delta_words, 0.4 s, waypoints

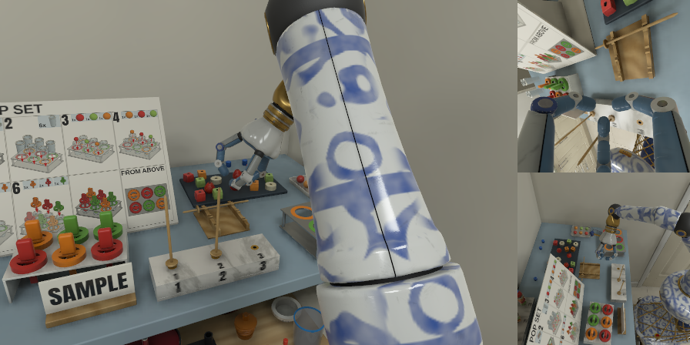R -43 303 651, -55 83 -10, 79 48 -39, 26, tips 0 -21 133, 18 11 133, -18 10 133. Base. Camera 438, 2 40 92, 100 -5 0

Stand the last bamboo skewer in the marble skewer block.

R left 11 down 12 away 39 tipnear 6 cw 18 tipright 17 open 1t500500501i500500500m500500500
